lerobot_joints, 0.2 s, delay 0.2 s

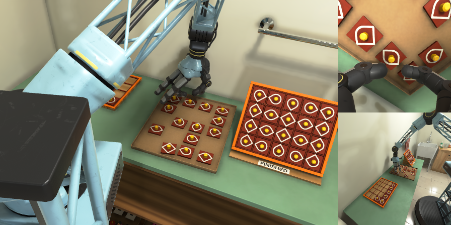R joints 44 55 29 95 -31 42 -117, 696 -267 48, -4 7 -100, -44 89 8, 22, tips 0 -24 158, 30 124 157, 0 21 160, -30 124 157. Torso joints 539. Camera -283 -245 772, 76 4 -64, 9 -100 4
{"j1.pos": 44.0, "j2.pos": 54.8, "j3.pos": 28.7, "j4.pos": 95.3, "j5.pos": -31.4, "j6.pos": 41.9, "j7.pos": -116.8, "grip.pos": 15, "thumb_x.pos": 0.0, "thumb_y.pos": -24.1, "thumb_z.pos": 157.6, "index_x.pos": 30.3, "index_y.pos": 124.3, "index_z.pos": 157.0, "middle_x.pos": 0.0, "middle_y.pos": 21.5, "middle_z.pos": 160.1, "ring_x.pos": -30.3, "ring_y.pos": 124.3, "ring_z.pos": 157.3, "t1.pos": 538.7}

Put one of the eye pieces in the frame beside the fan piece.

{"j1.pos": 44.4, "j2.pos": 55.3, "j3.pos": 28.5, "j4.pos": 94.9, "j5.pos": -31.6, "j6.pos": 41.8, "j7.pos": -117.4, "grip.pos": 15, "thumb_x.pos": 0.0, "thumb_y.pos": -24.0, "thumb_z.pos": 157.7, "index_x.pos": 30.3, "index_y.pos": 123.8, "index_z.pos": 157.5, "middle_x.pos": 0.0, "middle_y.pos": 21.1, "middle_z.pos": 160.0, "ring_x.pos": -30.3, "ring_y.pos": 123.9, "ring_z.pos": 157.6, "t1.pos": 538.7}
